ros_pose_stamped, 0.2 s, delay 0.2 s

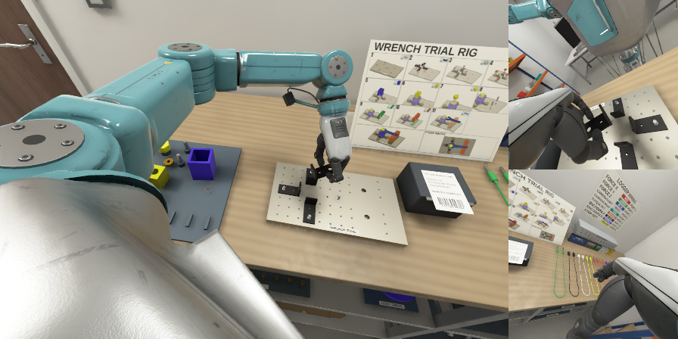R 537 -279 345, 1 1 -100, 100 0 1, 96, tips 15 -12 123, 21 106 124, 4 106 125. L 461 218 95, -1 -1 -100, 42 91 -1, 13, tips 18 -28 106, 18 -66 108, 6 -45 64. Base. Head 50 50. Camera 105 59 518, 42 49 -76, 76 -65 0
right_pose: {position: {x: 0.5374, y: -0.2791, z: 0.3446}, orientation: {x: 0.708, y: 0.706, z: 0.004, w: 0.000}}
right_gripper: {position: 0.0960}
right_thumb: {thumb_x: 0.0150, thumb_y: -0.0120, thumb_z: 0.1231}
right_index: {index_x: 0.0212, index_y: 0.1056, index_z: 0.1242}
right_middle: {middle_x: 0.0041, middle_y: 0.1063, middle_z: 0.1253}
left_pose: {position: {x: 0.4605, y: 0.2184, z: 0.0946}, orientation: {x: -0.215, y: -0.977, z: 0.005, w: 0.002}}
left_gripper: {position: 0.0128}
left_thumb: {thumb_x: 0.0178, thumb_y: -0.0276, thumb_z: 0.1063}
left_index: {index_x: 0.0176, index_y: -0.0662, index_z: 0.1078}
left_middle: {middle_x: 0.0062, middle_y: -0.0446, middle_z: 0.0636}
base: {forward: 0.0000, left: 0.0000, turn_left: 0.000}
head: {pan: 0.868, tilt: 0.867}

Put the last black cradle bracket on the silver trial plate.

right_pose: {position: {x: 0.5373, y: -0.2792, z: 0.3445}, orientation: {x: 0.708, y: 0.706, z: 0.004, w: 0.000}}
right_middle: {middle_x: 0.0040, middle_y: 0.1063, middle_z: 0.1253}
left_pose: {position: {x: 0.4719, y: 0.1803, z: 0.0515}, orientation: {x: -0.404, y: -0.915, z: 0.004, w: 0.002}}
left_gripper: {position: 0.0000}
left_thumb: {thumb_x: 0.0179, thumb_y: -0.0333, thumb_z: 0.1036}
left_index: {index_x: 0.0184, index_y: -0.0607, index_z: 0.1056}
left_middle: {middle_x: 0.0062, middle_y: -0.0447, middle_z: 0.0635}
base: {forward: 0.0000, left: -0.0002, turn_left: 0.000}
head: {pan: 0.866, tilt: 0.866}
